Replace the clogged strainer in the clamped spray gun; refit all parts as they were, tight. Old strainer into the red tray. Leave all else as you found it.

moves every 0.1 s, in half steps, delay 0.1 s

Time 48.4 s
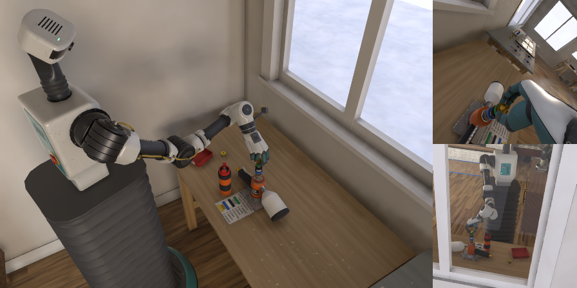C542 R531745496499600500559501419015t520532624i523563624m505562624r490541557l478541552e452705467

R496494498500390498500t490520492r499501499
R498496498500390500500
R498496498500388500500t486519493r500501499
R498496496500388500500
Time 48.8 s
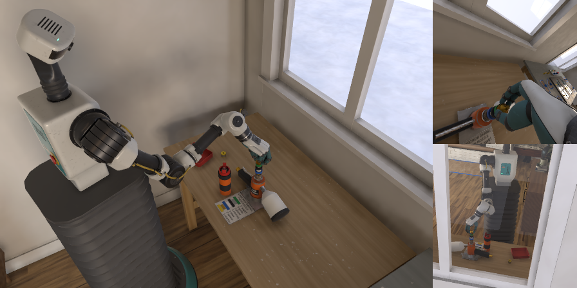C542 R531745496499600500598501480014t521533623i523562624m505563624r490542556l478542551e443717456

R498496494500388498500
R500496494500388500500i499494498m501490496
R502496494500390500500
R504496494502390500500
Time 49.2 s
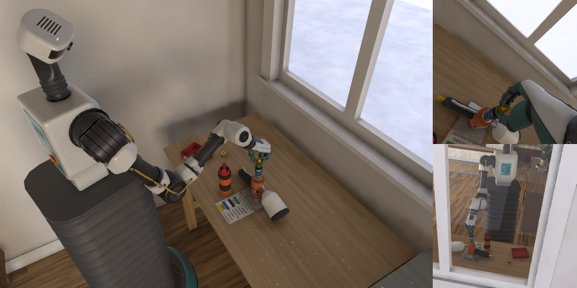C542 R530745496500600499584501554016t514532624i523561624m506564625r490543556l478542551e447721441

R504496496502390500500
R504496498500390502500
R506496498500390502500
R506496500502390502500t498521492
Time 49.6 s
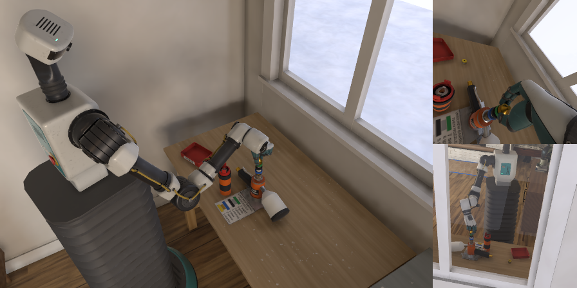C542 R530745495500600499525501597016t514532624i523561624m507565625r490543556l478542551e461715431

R506496502502392502500
R506496504502404502500
R504496504500418500500
R504496506500428500500
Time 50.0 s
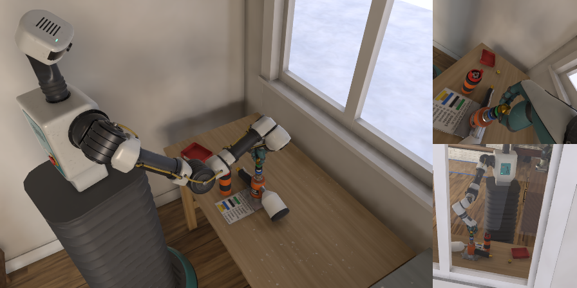C542 R530745495500600499455501589016t514532624i523561624m507565625r490543556l478542551e474702440

R504496506500440500500
R502494508500452502500
R500494508500472500500
hold
